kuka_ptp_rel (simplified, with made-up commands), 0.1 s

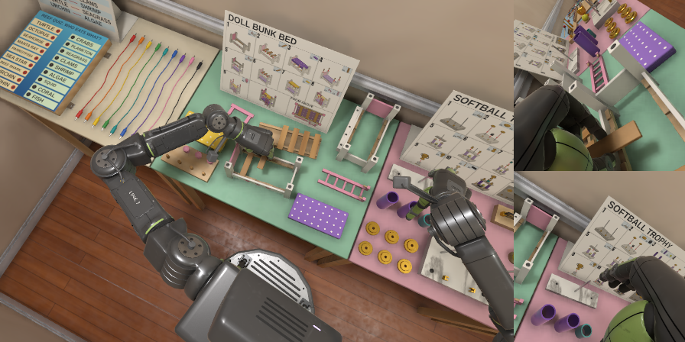R joints 113 38 -76 104 -99 98 -115, 476 -129 1091, 0 0 -100, 100 0 0, 96, tips 15 -12 123, 21 106 124, 4 106 125, -13 107 122, -28 104 102. L joints 50 79 -55 109 119 -53 -62, 420 272 842, 17 -17 -97, -25 94 -21, 7, tips 15 -31 124, 16 -61 125, 6 -45 63, -10 -43 56, -22 -41 51. Torso joints 306. Base. Camera 108 64 1829, 24 19 -95, 59 -80 -1

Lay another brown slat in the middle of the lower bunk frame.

L: PTP_REL {A1 -1.28, A2 1.32, A3 -0.33, A4 1.87, A5 0.64, A6 2.46, A7 -0.83}
L: GRIP(0.0)
